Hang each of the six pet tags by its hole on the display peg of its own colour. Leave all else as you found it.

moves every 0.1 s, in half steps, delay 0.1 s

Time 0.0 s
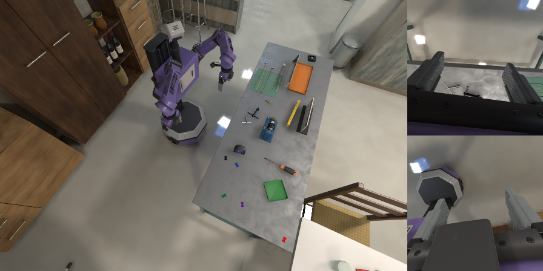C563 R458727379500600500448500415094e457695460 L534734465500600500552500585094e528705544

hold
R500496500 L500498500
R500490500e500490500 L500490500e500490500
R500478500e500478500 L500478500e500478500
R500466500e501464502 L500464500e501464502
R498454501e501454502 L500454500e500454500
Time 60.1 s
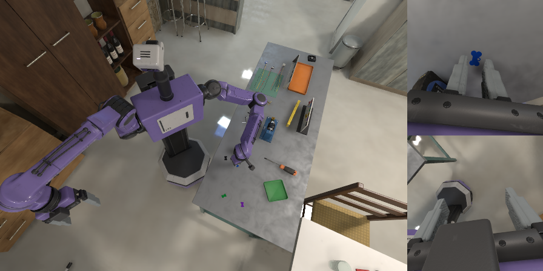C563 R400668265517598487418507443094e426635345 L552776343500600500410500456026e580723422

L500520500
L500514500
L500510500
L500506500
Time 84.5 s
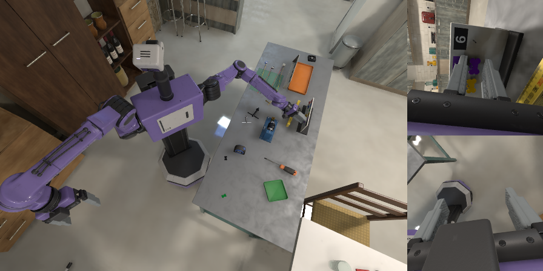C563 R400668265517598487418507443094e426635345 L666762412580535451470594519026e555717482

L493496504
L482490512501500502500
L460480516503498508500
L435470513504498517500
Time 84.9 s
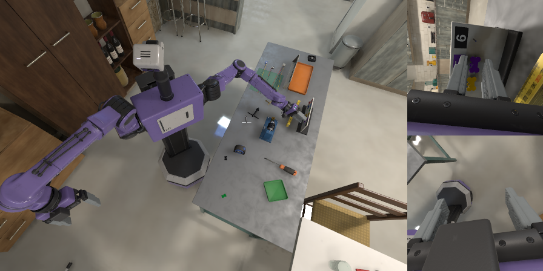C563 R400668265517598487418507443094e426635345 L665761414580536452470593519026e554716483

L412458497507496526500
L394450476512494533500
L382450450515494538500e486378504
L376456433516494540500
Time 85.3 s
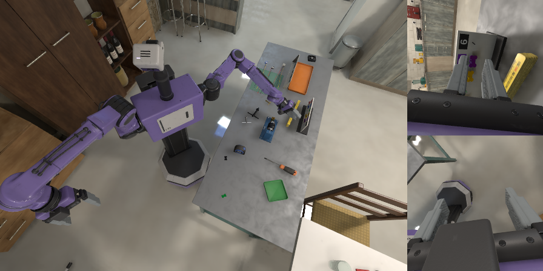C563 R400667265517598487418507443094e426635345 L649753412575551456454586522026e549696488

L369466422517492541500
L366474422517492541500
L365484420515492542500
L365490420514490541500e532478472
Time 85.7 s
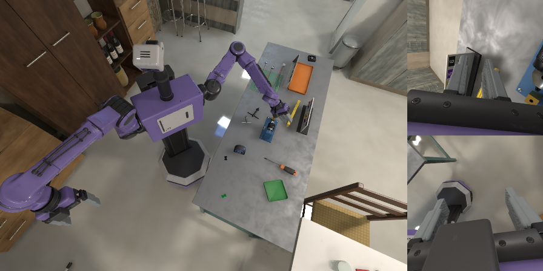C563 R400668265517598487418507443094e426635345 L628748400563569465435572526026e549686486

L364494418515490538500e546490464
L364498418515488538500e557498456
L363500420514488536500e566512448
L364504421514488536500e576524437
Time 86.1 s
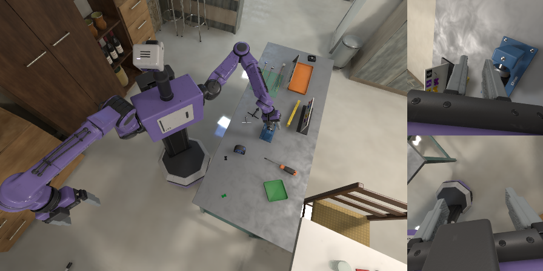C563 R400668265517598487418507443094e426635345 L607748387549583474420555526026e557685480

L362506422514488534500
L363508424513486532500
L361510425513486532500
L361512428511486531500
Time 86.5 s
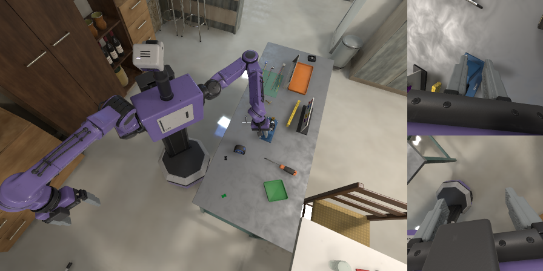C563 R400668265517598487418507443094e426635345 L587749376536592483411540524026e567690471

L359514429510486530500
L359518432510484527500
L359526436510484527500
L359536441509484525500
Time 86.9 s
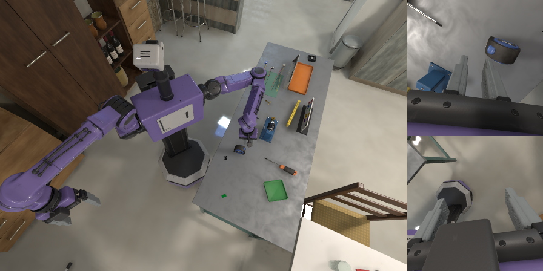C563 R400667265517598487418507443094e426635345 L565751364522597491404523518026e579703452

L366546451507484526500
L376556459506484525500
L396564472507484522500e493562423
L422566482506486520500e486560449
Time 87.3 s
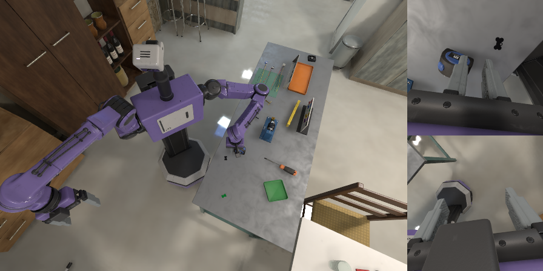C563 R400668265517598487418507443094e426635345 L542760356507600497401508509026e582716428

L450560489505490516500
L475550495
L489534498502498506500
hold
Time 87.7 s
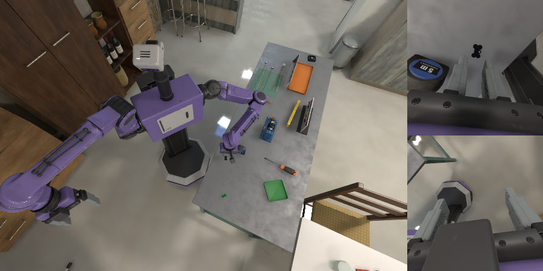C563 R400668265517598487418507443094e426635345 L535769354501600500400501504026e580723424

hold
L500502500
hold
hold
L500512500
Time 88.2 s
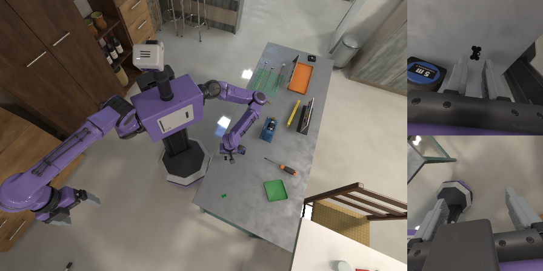C563 R400668265517598487418507443094e426635345 L535770354500600500400500504026e580723425

L500524500
L499536498
L499542498
L499538498
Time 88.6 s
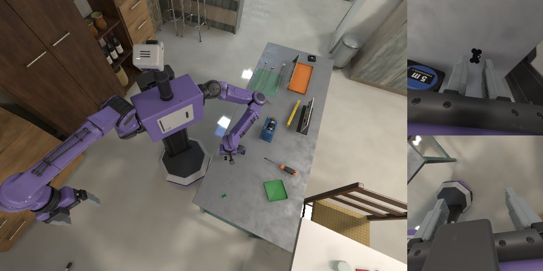C563 R400668265517598487418507443094e426635345 L535774354500600500400500504026e580724425

L500530500
L500520500
L500512500
L500508500
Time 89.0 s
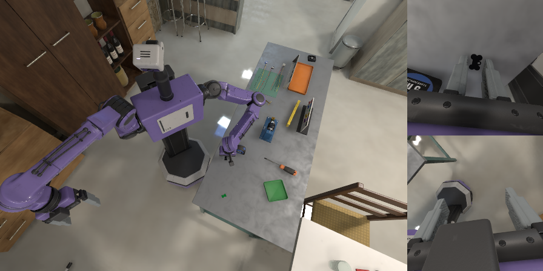C563 R400668265517598487418507443094e426635345 L535779354500600500400500504026e579726425

L500506500
hold
hold
L500504500500500500497
hold
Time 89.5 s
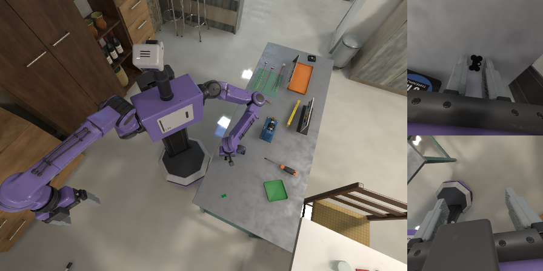C563 R400668265517598487418507443094e426635345 L535779354500600500400500504026e579726426

hold
L500504500500500500497
hold
L502504499500500500497
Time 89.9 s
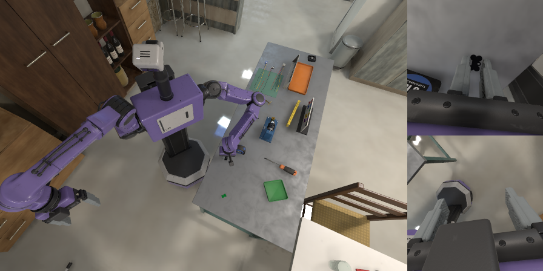C563 R400668265517598487418507443094e426635345 L535779354500600500400500504019e579726425

hold
hold
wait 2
L502504499510500501500
L502502499523500499500
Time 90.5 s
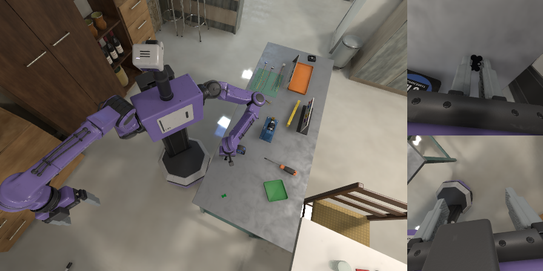C563 R400668265517598487418507443094e426635345 L535779354500600500400500504018e579726425

L502500499539500498500
L502500499551500498500
L500498500557500496500
L500498500557500496500
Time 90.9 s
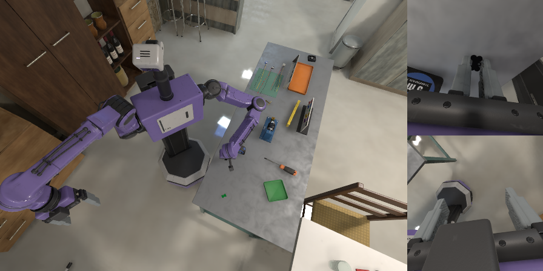C563 R400667265517598487418507443094e426635345 L535778354501598521400500504018e578726416

L499500498548500497500
L499502498535500499500
L499502498521500499500
L500502500509498499500
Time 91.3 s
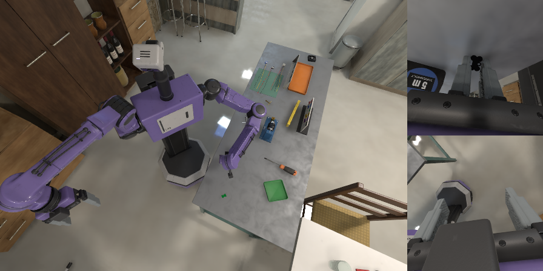C563 R400668265517598487418507443094e426635345 L535777354502589546400500504018e576721401

L502490499501496497500
L504476500495490492500
L516454499489478479500
L531436499483464466500
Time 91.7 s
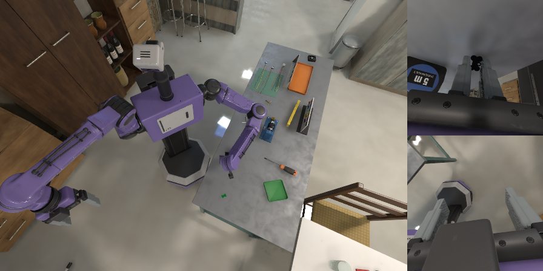C563 R400668265517598487418507443094e426635345 L536775353503589546400503501018e576721400

L558420501476452456500e524438530
L581412505470442450500e529426548
L603414512468436450500
L617420522464434452500
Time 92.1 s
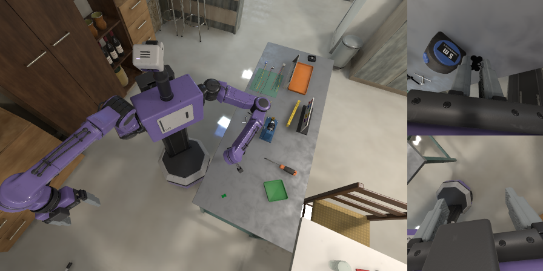C563 R400668265517598487418507443094e426635345 L547761354516593534409527468018e581709408

L626434533462434456500
L631444541460436459500
L630456547459438462500
L627466549459440467500
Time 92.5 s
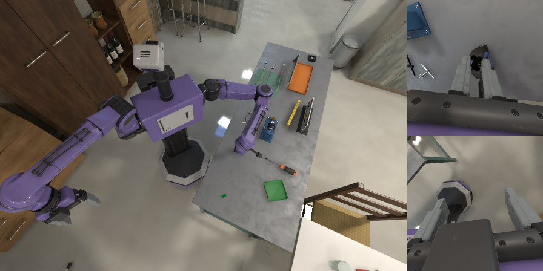C563 R400668265517598487418507443094e426635345 L565752359526594523432535435018e583705421

L621474551459446469500
L616480551459450474500
L610484553459452474500
L607488552459454477500
